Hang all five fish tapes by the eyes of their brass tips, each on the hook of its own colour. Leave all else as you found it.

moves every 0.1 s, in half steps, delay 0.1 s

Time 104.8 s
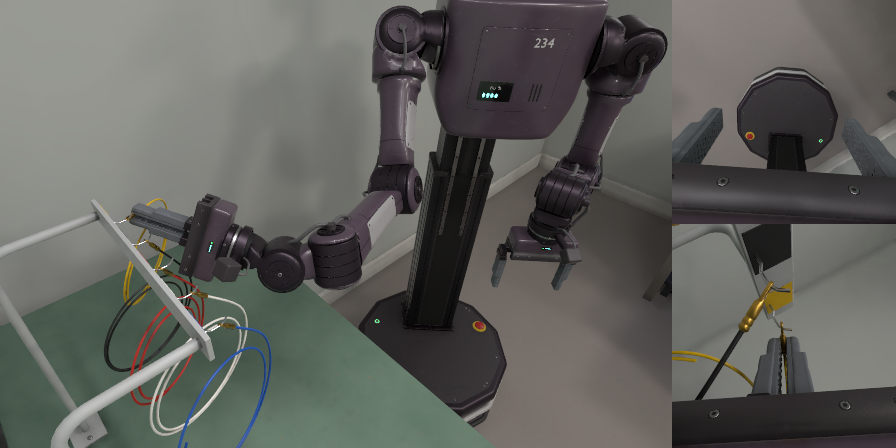C538 R432594375406470514533410529005e533621432 L598660405500600500400500507110e647639474

hold
hold
hold
R511498503
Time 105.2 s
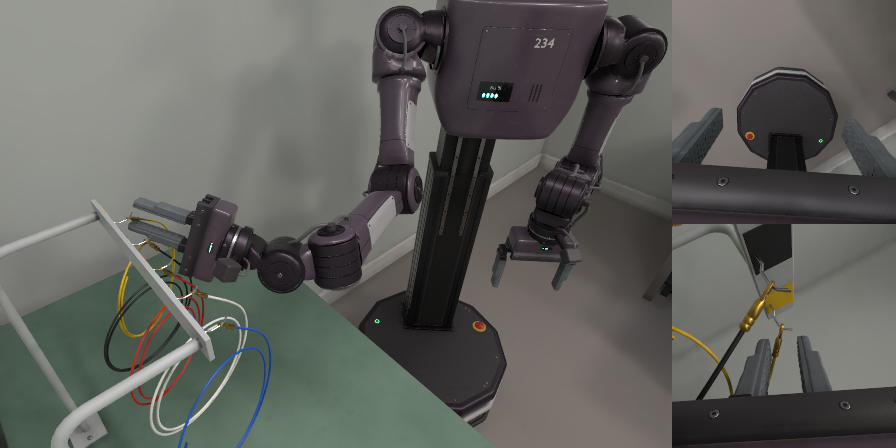C538 R432595375406470514533410529024e533621432 L598660405500600500400500507110e647639474

R525504500
R540508497
R547510498
R551512511500492500500
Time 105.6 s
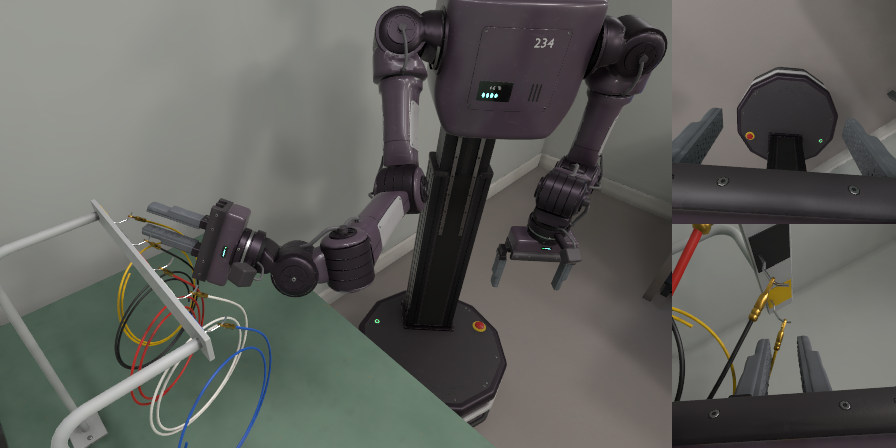C538 R439596374406470514533410529024e537621432 L598660405500600500400500507110e647639474

R557512528500478500500
R555506544500470500500
R547502552500466500500
R537500551499468501500e505542615
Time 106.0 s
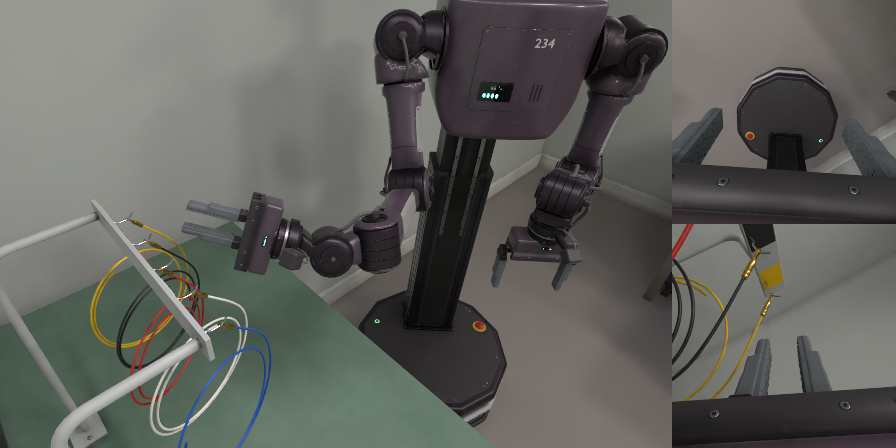C538 R450599382405470494526410535024e544633455 L598660405500600500400500507110e647639474

R527498541499474501500e496528595
R516498524500482500500
R507498510
R503498503
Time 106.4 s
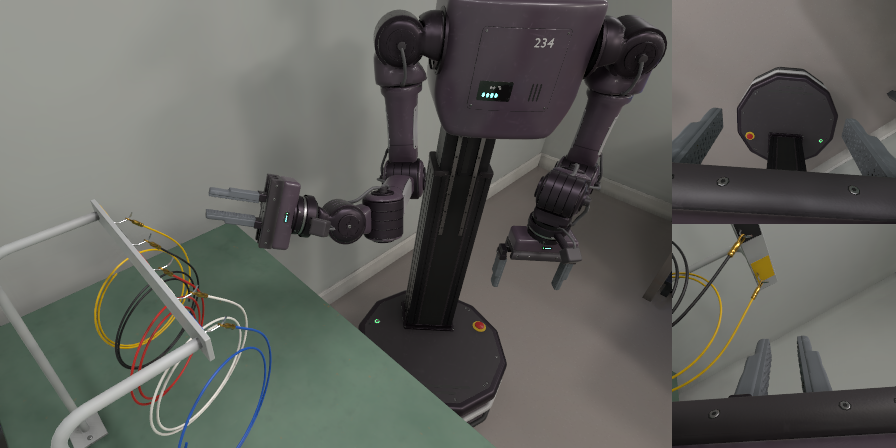C538 R454599388406471481520410539024e544637469 L598660405500600500400500507110e647639474

hold
hold
hold
hold
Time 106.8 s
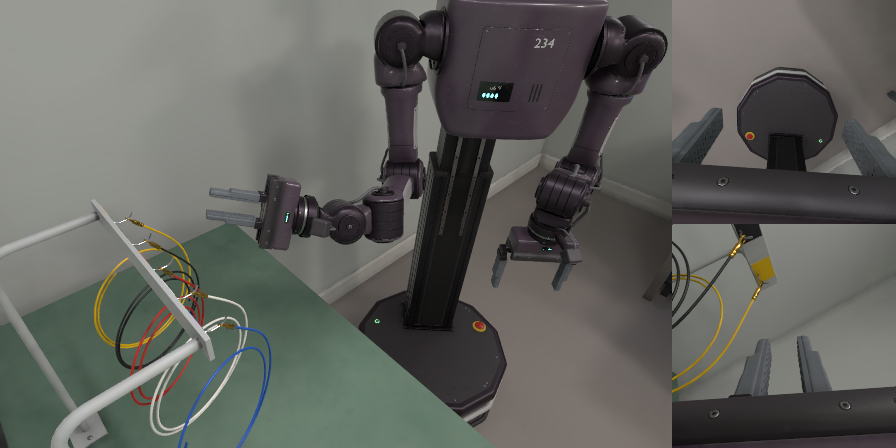C538 R454599388406470481521410539024e544637469 L598660405500600500400500507110e647639474

R501498504
R501498504
R501498504
hold
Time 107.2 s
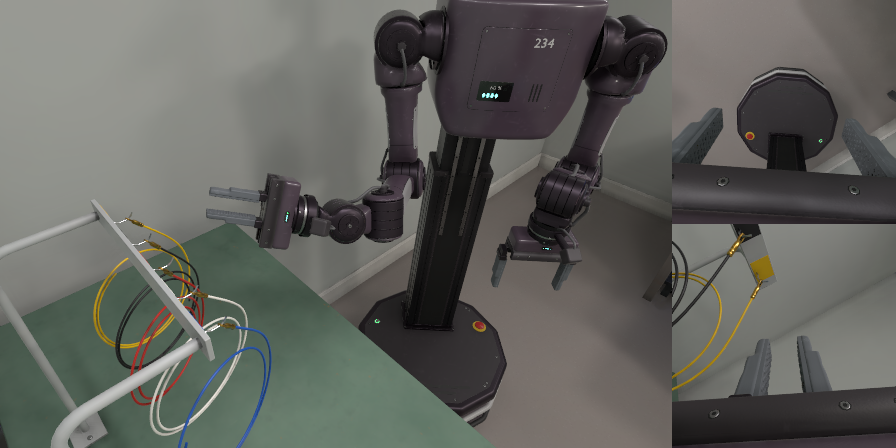C538 R454599388406470481521410539024e544637469 L598660405500600500400500507110e647639474

hold
hold
